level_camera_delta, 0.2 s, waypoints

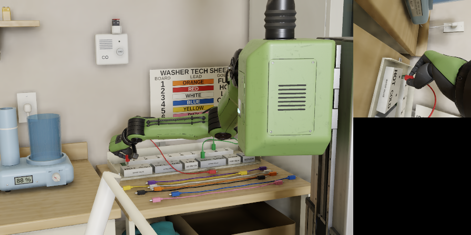R -192 466 1699, 23 64 73, -95 0 30, 3, tips 16 33 124, 16 57 126, 7 45 67, -10 42 59. Base. Camera 542, 0 19 98, 100 1 0

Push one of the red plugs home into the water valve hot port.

R501508500500496500497t501506498i501493498m500500500r500500499 B500500500
